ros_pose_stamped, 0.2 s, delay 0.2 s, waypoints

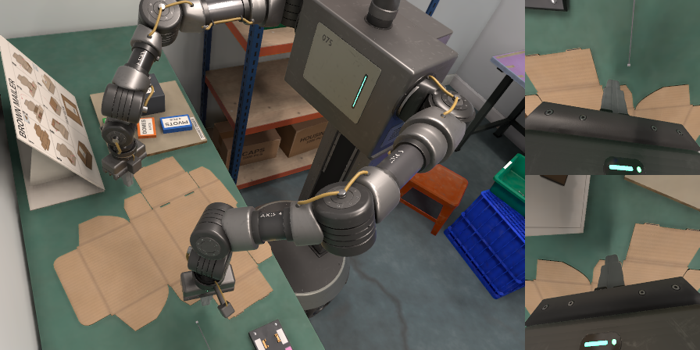R 620 -206 47, 0 0 -100, -94 -34 0, 0. L 620 201 46, 0 0 -100, 94 -35 0, 0. Camera 859 498 973, -48 -44 -76, -79 59 16
right_pose: {position: {x: 0.6197, y: -0.2063, z: 0.0474}, orientation: {x: -0.818, y: 0.575, z: -0.001, w: 0.001}}
right_gripper: {position: 0.0000}
left_pose: {position: {x: 0.6201, y: 0.2008, z: 0.0461}, orientation: {x: -0.821, y: -0.570, z: -0.001, w: 0.001}}
left_gripper: {position: 0.0000}

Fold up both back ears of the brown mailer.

right_pose: {position: {x: 0.6195, y: -0.2032, z: 0.0134}, orientation: {x: -0.821, y: 0.571, z: 0.000, w: -0.001}}
right_gripper: {position: 0.0003}
left_pose: {position: {x: 0.6204, y: 0.1983, z: 0.0121}, orientation: {x: -0.819, y: -0.574, z: 0.001, w: 0.000}}
left_gripper: {position: 0.0004}
